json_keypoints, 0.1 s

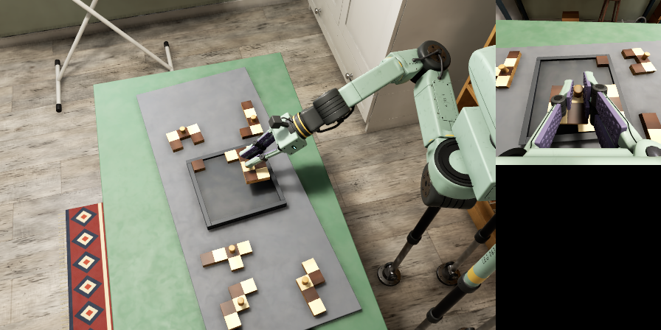R 698 -125 114, 79 16 -59, 20 -98 1, 15. Base. Camera 736 594 1163, -2 -55 -83, -100 5 -1
{"arm": {"points": [603.1, -144.0, 184.8, 695.0, -108.1, 114.4, 701.9, -141.9, 114.6]}, "base": [0.0, 0.0, 0.000]}

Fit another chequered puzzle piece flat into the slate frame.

{"arm": {"points": [593.7, -135.4, 166.5, 684.5, -98.6, 96.5, 690.2, -118.2, 96.4]}}
